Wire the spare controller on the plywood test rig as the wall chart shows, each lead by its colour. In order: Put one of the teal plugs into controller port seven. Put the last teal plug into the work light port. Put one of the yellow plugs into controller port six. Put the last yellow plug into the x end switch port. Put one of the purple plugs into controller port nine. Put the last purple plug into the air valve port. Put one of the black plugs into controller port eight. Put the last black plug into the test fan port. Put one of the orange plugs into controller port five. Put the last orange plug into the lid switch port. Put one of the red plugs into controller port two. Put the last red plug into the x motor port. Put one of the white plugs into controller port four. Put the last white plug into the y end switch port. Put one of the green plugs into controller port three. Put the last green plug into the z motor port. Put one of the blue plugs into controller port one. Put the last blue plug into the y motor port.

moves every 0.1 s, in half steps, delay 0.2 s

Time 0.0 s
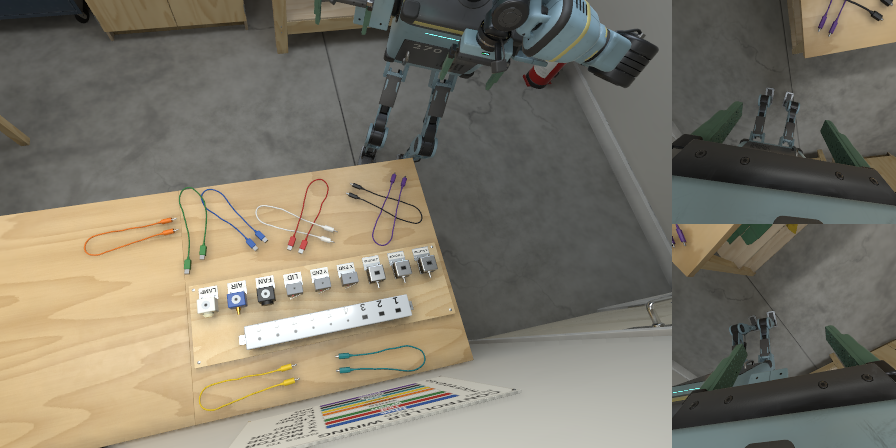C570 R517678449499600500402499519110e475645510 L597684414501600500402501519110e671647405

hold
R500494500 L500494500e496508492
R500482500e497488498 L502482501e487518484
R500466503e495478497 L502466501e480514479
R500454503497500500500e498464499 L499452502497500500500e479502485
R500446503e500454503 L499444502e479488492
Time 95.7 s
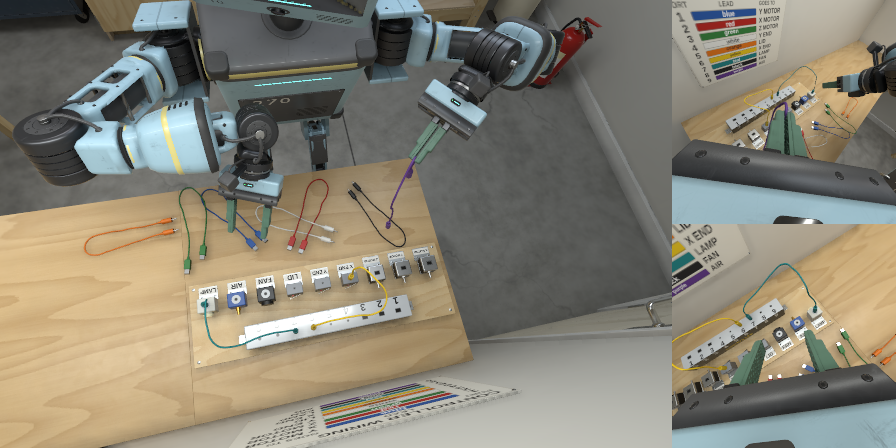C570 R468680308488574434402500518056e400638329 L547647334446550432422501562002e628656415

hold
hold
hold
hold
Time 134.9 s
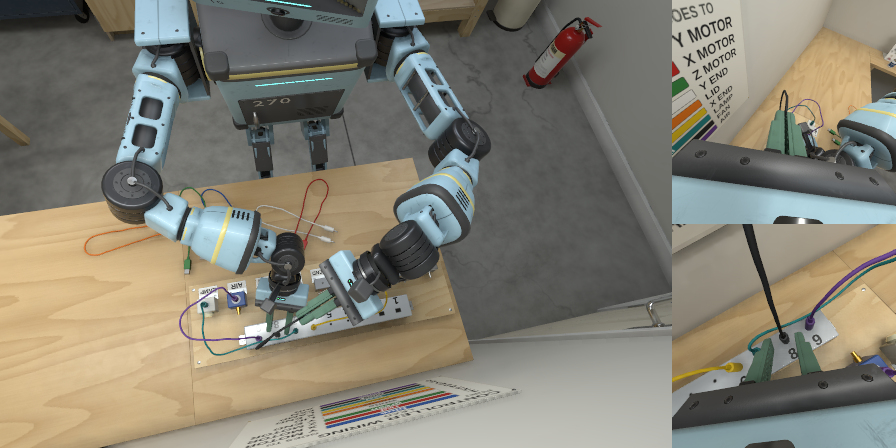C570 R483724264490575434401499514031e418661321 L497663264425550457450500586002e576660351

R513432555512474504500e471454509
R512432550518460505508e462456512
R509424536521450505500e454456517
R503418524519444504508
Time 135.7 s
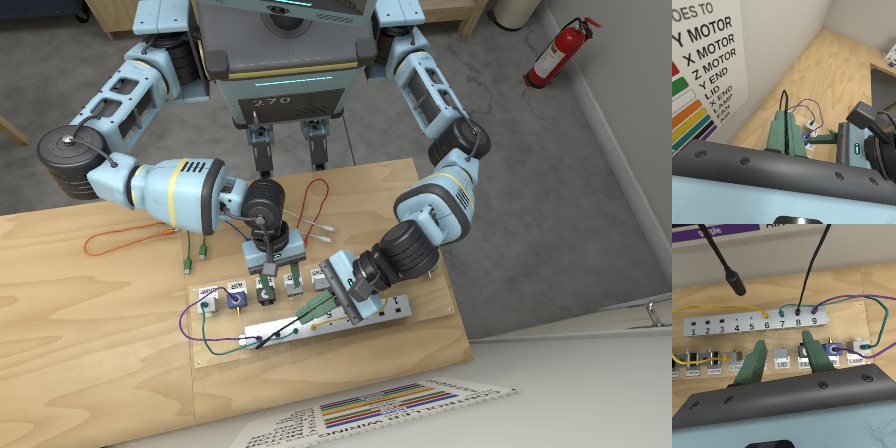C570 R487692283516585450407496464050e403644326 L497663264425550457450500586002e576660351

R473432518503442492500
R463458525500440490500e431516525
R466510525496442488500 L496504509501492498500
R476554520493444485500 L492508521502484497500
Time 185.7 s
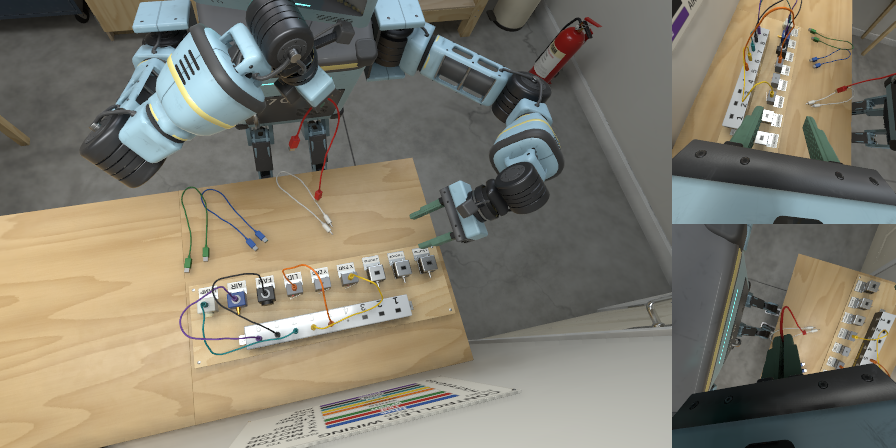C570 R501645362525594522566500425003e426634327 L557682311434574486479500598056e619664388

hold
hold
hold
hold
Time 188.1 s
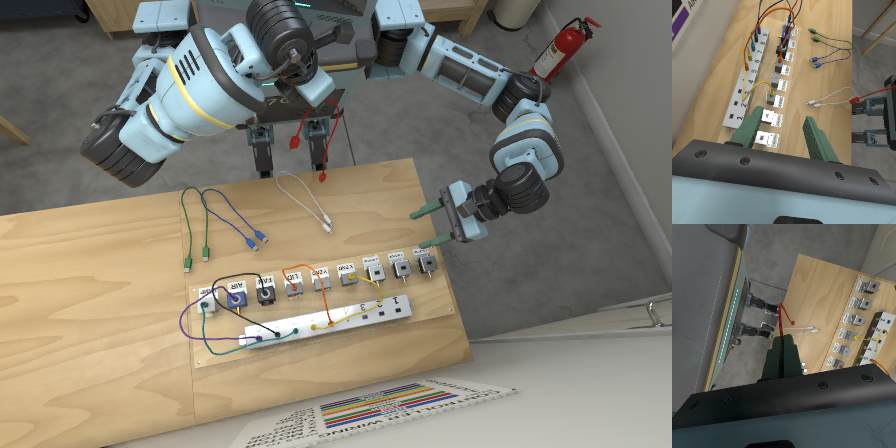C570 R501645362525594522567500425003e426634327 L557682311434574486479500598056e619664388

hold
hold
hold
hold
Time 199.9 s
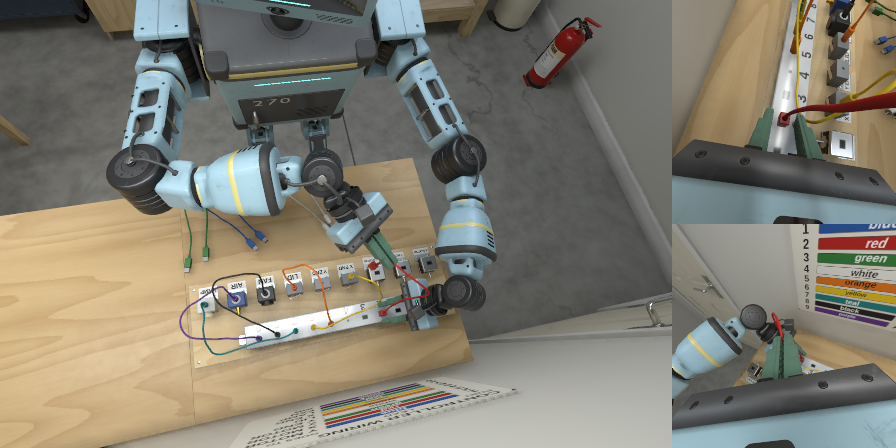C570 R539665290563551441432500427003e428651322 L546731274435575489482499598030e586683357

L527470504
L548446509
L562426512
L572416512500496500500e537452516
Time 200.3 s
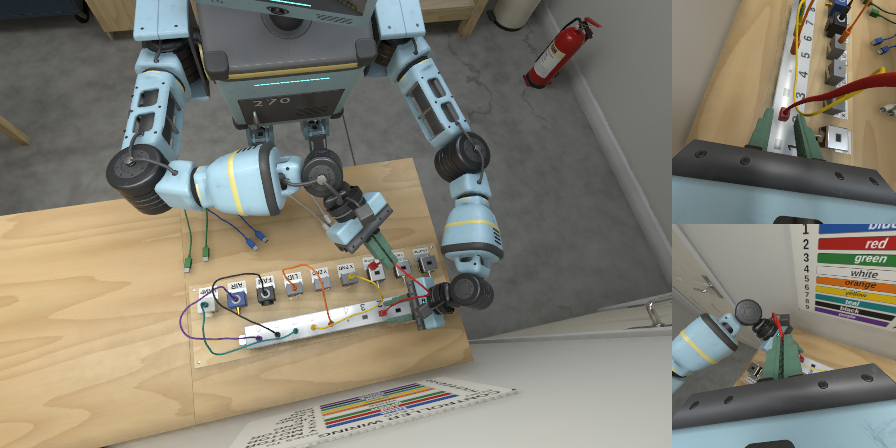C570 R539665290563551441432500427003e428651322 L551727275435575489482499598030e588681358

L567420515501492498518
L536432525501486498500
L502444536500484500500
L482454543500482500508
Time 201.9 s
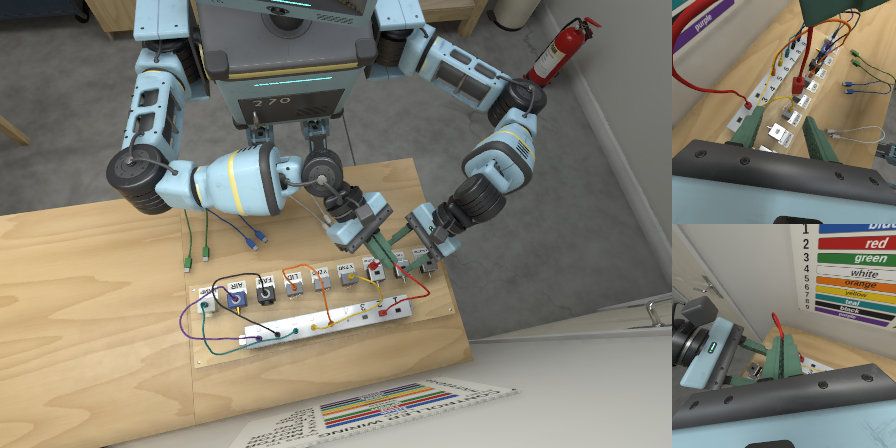C570 R539665290563551441432500427003e428651322 L547693299443574465447500585056e617666384

L481494496504488508484
L465490490506484512500
L453488484508482513500e486490478
L452494481508484510500
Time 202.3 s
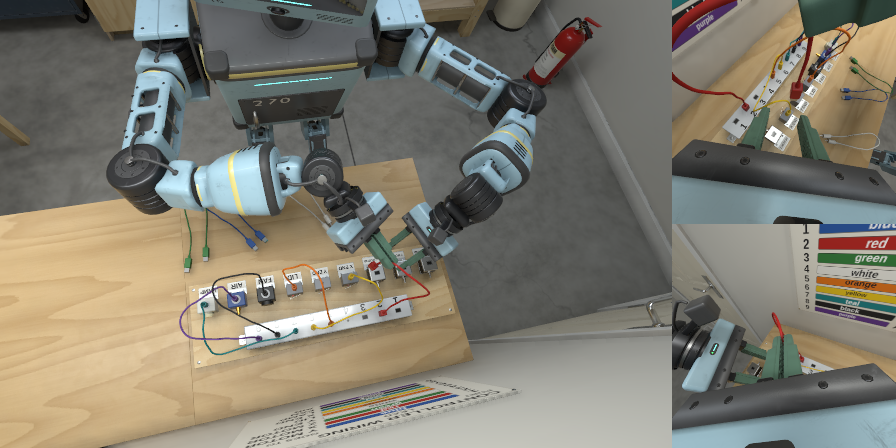C570 R539665290563551441432500427003e428651322 L544692298443573463442496582040e616666383

L460500480504488508500
L474502484501494506500
L487504491
L495502494
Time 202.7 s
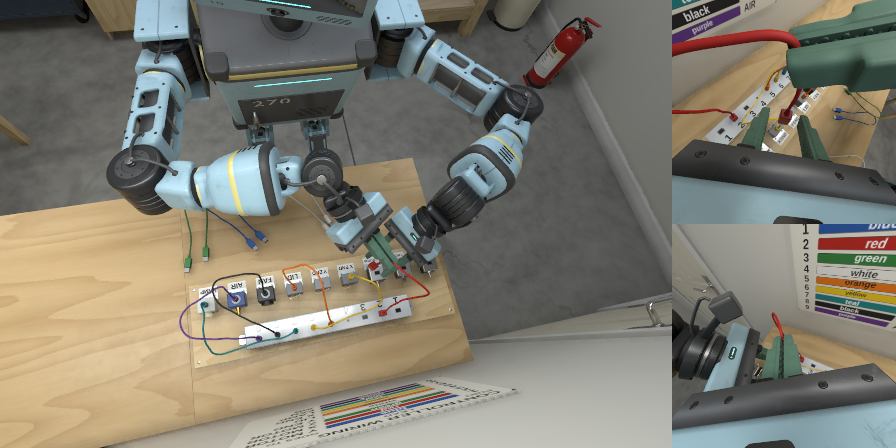C570 R539665290563550441432500427003e429651322 L535691294441570460435488575040e613665378

hold
hold
L500500500500500500460
hold
hold
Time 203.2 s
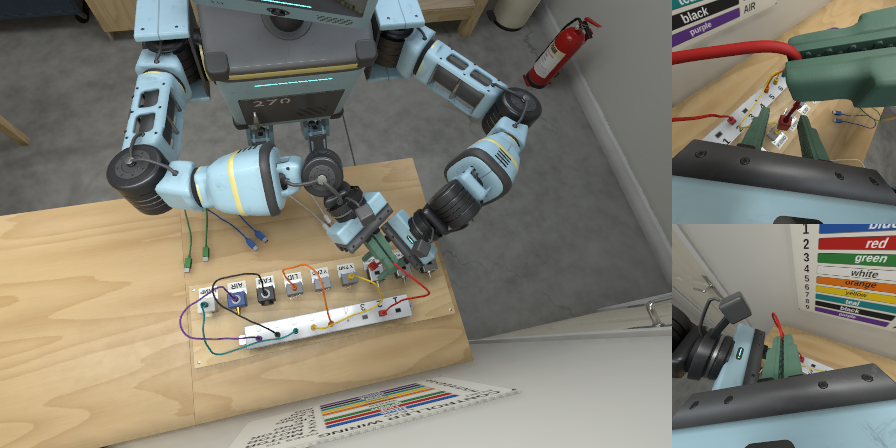C570 R539665290563551441432500427003e429651322 L534691293441570460435488575040e612665376

hold
hold
hold
hold
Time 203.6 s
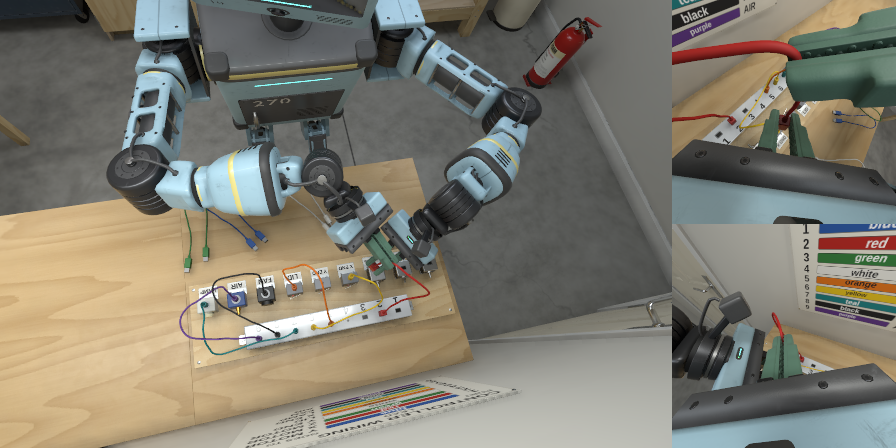C570 R539665290563551441432500427003e429651322 L534691293441570460435488575015e612665376

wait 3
R500500500500500500521
R499498502499500502500 L503500502501498498500
R490492510497496505500 L517502504502490497500
R478486524494492513500 L535502510505478493500
R464478545489482526500e471456509 L563506517507464490500
R454474566484474540500e470438515 L587510526505454489500
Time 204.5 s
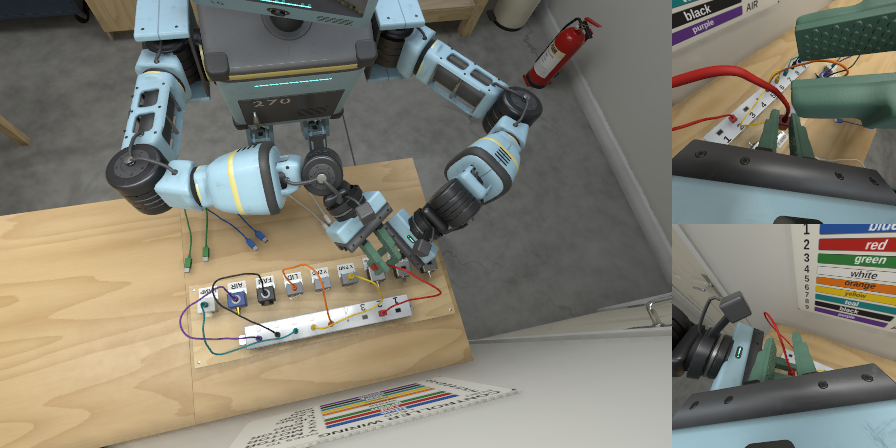C570 R538664291563551441432498426024e428650322 L535691293443571459432488573015e612665377

R453488582480466549500e471442517 L597516529502450490500
R456508591479460554500e480452515 L600528528502448490500
R459518591481456555500e486456517 L593530524496448492500
R458528588481452555500e491462516 L589542523493448493500
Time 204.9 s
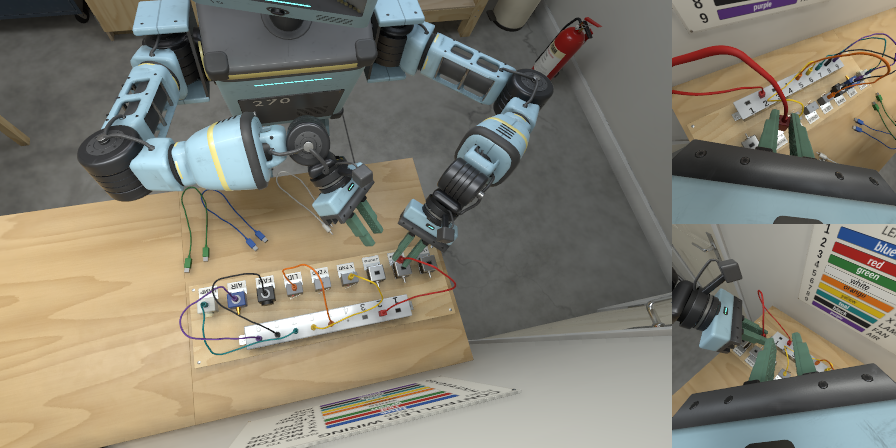C570 R529660304558560446451473417024e421640325 L552694298464576446412492547015e619662388

R458538588482450553500 L582558523489448495500
R459542586486448551500 L572564519485448497500
R462548583487446550500 L559574514483454500500
R461554580488444548500 L546580508483462500500
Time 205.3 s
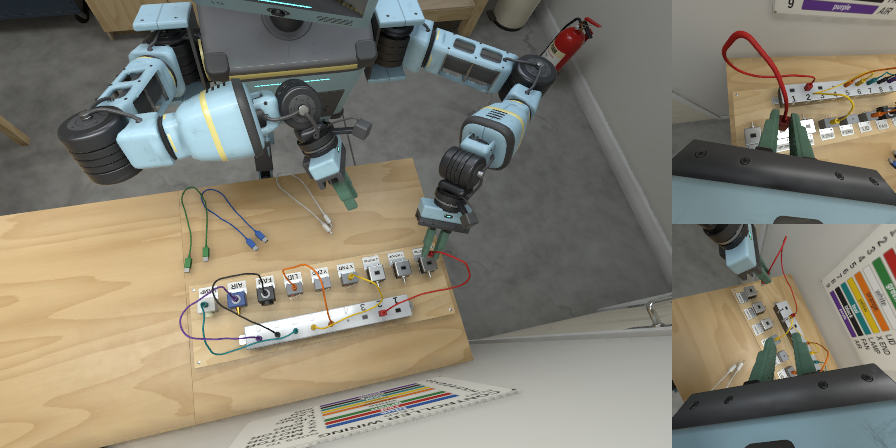C570 R519666323549574454497449414024e419632328 L571703304492574434401498510015e625665400

R463562577491442545500e512496501 L531578505487474501500e498530503
R465568571495440543500 L515568503493486500500
R467574565496438541500 L506550502496494499500
R470580560497438539500 L502534501
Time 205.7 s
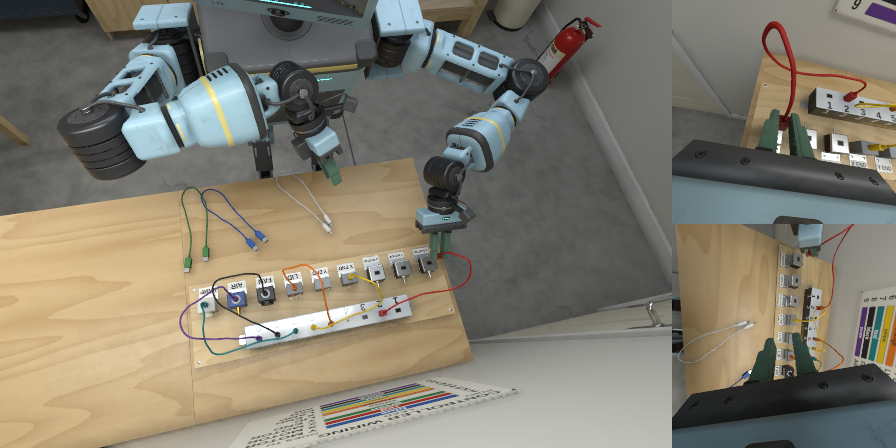C570 R511677341538586464549449429024e420630328 L582719306512566426402498482015e626672404

R474584555498436538500 L501514498
R477586547500436534500
R478590538503436531500e526538487 L500500500
R480592535507434529500
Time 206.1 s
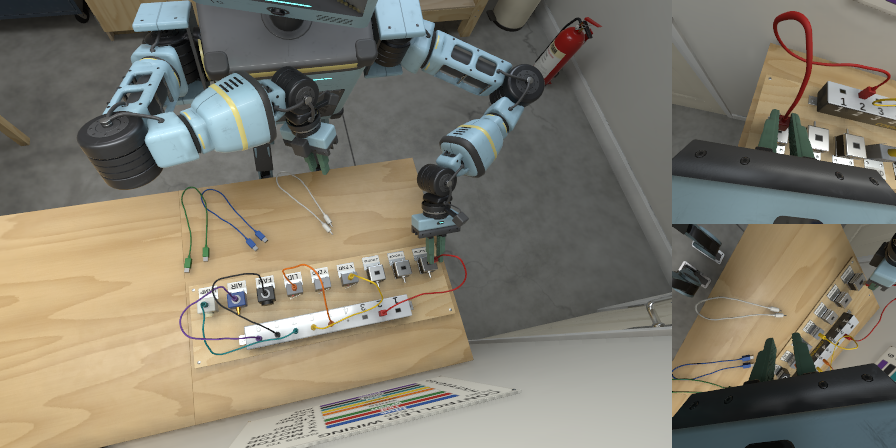C570 R504694354525594476588468465024e426635326 L582727307514565425402498480015e625675404

R483594527508432527500
R488596521509432526500
R491586513510438521500
R493574510510448517500
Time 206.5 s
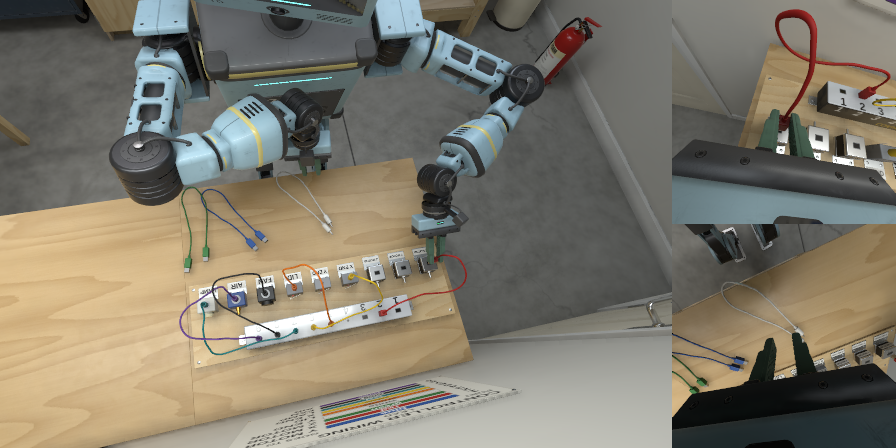C570 R500714361511599489599490512024e432646323 L582727307514565425402498480015e625675404

R495552507509462511500
R498532503505476506500
R497514500503488502500
hold
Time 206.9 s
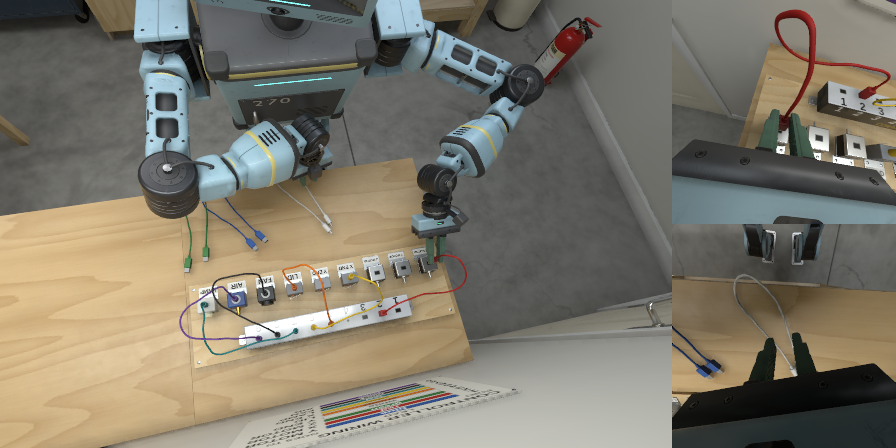C570 R499730364501600499587500549024e437657322 L582727307514565425402498480015e625675404

hold
hold
L502504501498500496500
L502506501495502494500
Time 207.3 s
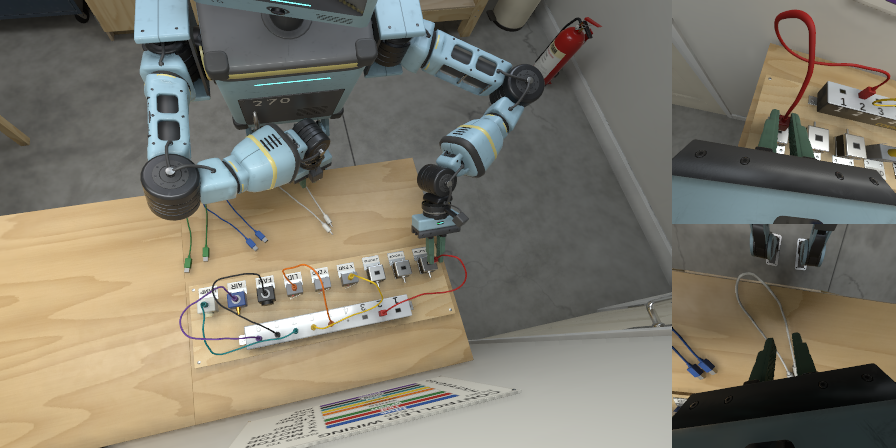C570 R498732364500600500585500553024e437658322 L582727307514565425402498480015e625675404

L499508502
L500510500
L500510500501500498500
L500510500
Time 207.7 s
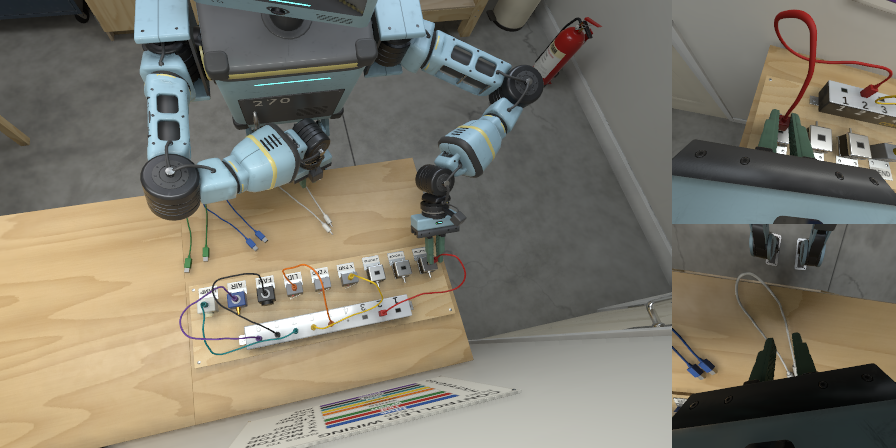C570 R498732364500600500585500553024e437658322 L582728307515563424402500481015e625676404

L500508500
L500508500
hold
hold
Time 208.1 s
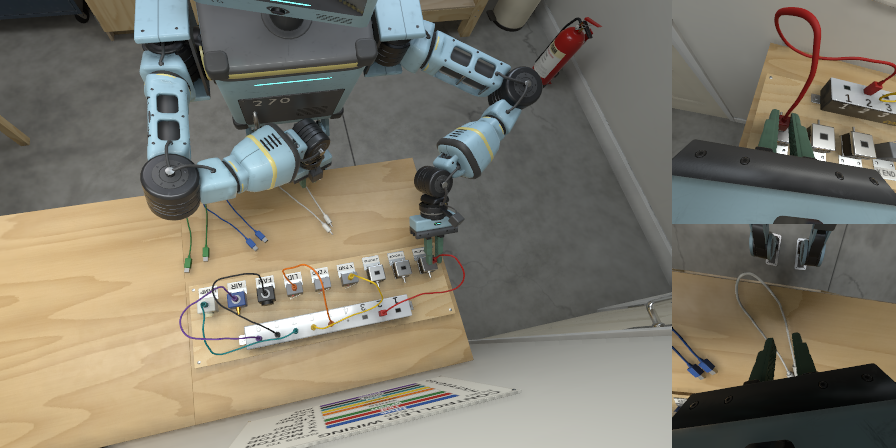C570 R498732364500600500585500553024e437658322 L582730307515563424402501481015e625677404

hold
L501510498502500501500
L501516498
L501520498502500501500
L501522498504500501500
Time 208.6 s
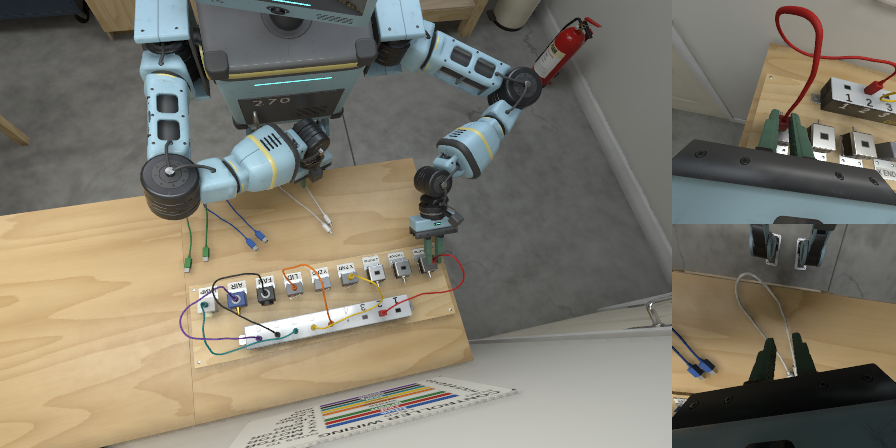C570 R498732364500600500585500553024e437658322 L582731307515563424402501481015e625677404

L501526498
L500528500
L500522500
hold
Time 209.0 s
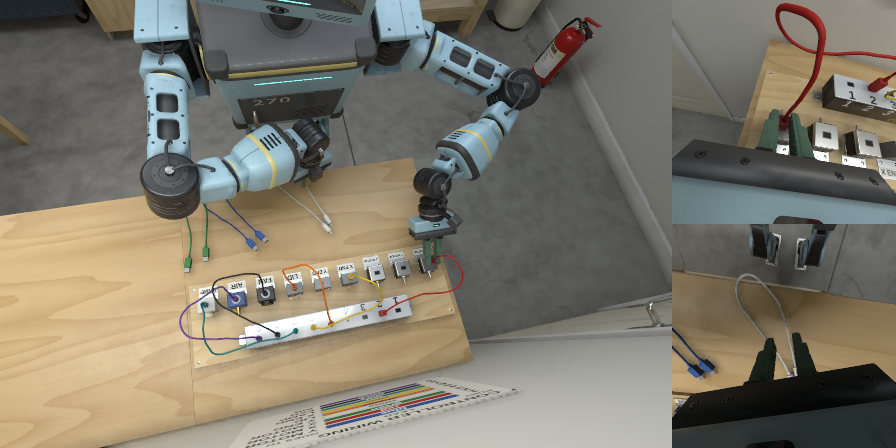C570 R498732364500600500585500553024e437658322 L582733307515563424402501481015e625678403

L500514500502500501500
L500506500
L501504498
hold
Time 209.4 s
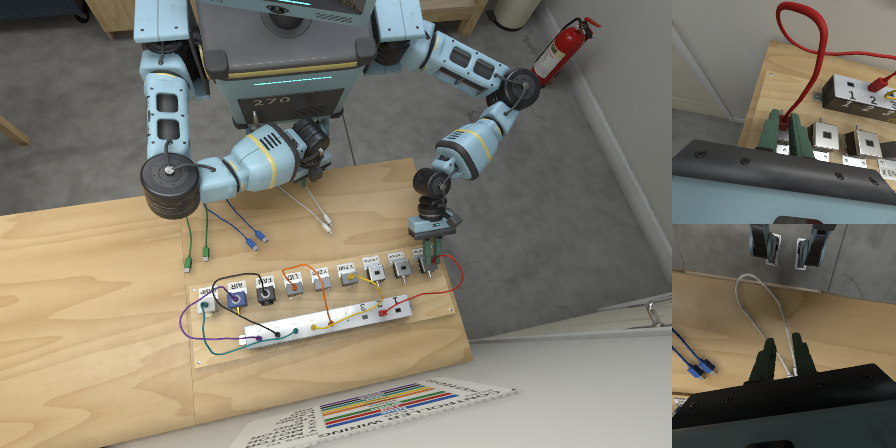C570 R498732364500600500585500553024e437658322 L582733307515563423402501481015e625678404

hold
hold
L500504500500500500515
hold
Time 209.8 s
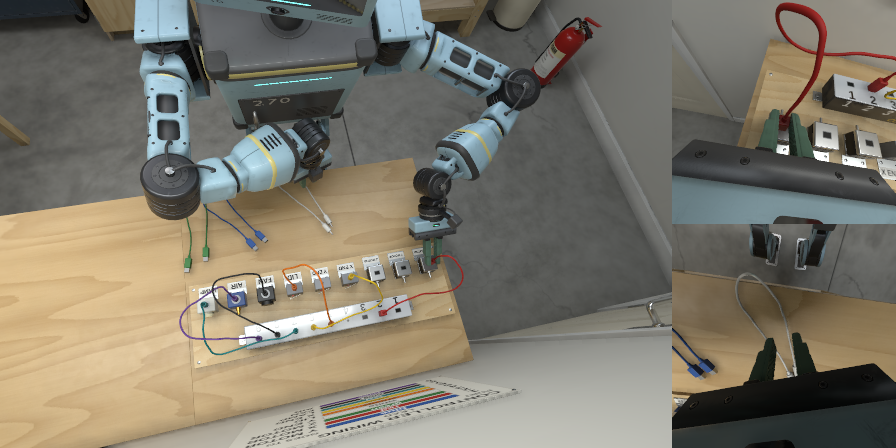C570 R498732364500600500585500553024e437658322 L582733307515563424402501481015e625678404

hold
hold
L499498502
R504500501 L496492512503500500500
R508498499498500499500 L494478525506502499504
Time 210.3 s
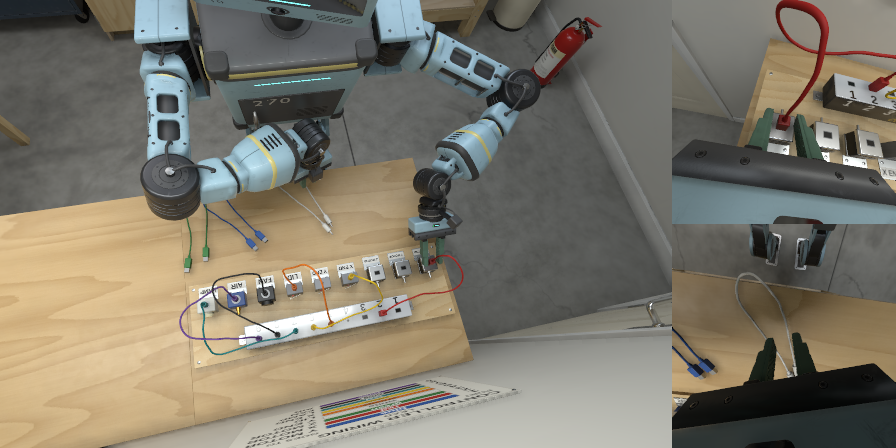C570 R498732364500600500585500553024e437658322 L582733307515563424402501481030e625678404

R507498500 L488456538510508500500
L479436544516514499507e510456521
L470422535522518500500
L465416519526520501500
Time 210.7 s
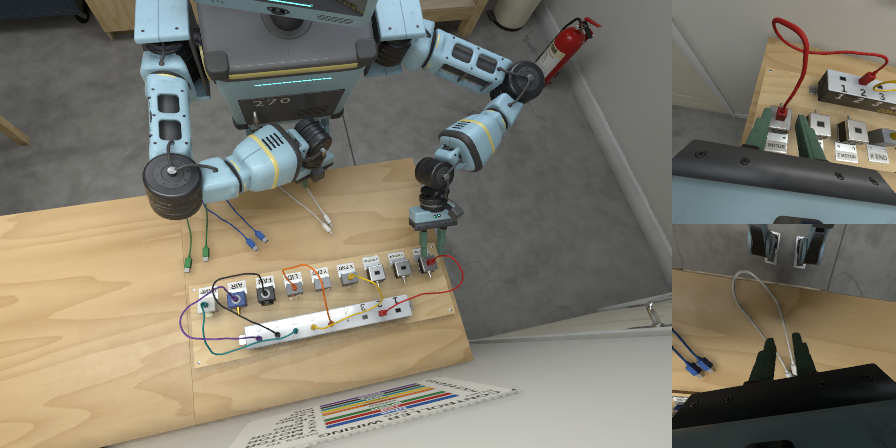C570 R500732364500600499585500553024e438658322 L580726313512567427401502485039e626676407

L463414508526522501500
L463416504526522501500
L467422502523522502500
L470432501518520503500
